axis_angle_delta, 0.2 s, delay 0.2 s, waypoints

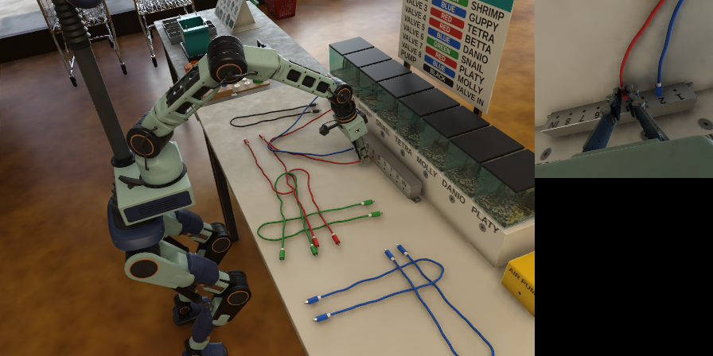R 664 -131 38, 33 0 -94, -2 100 0, 13. Base. Camera 72 -1158 929, 19 75 -63, 94 -33 -10

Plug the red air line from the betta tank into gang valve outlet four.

position: 0.6 0.1 0.0; rotation: 0.17 -0.52 -0.84 1.1; gripper: 0.0
base: 0.0 0.0 0.0
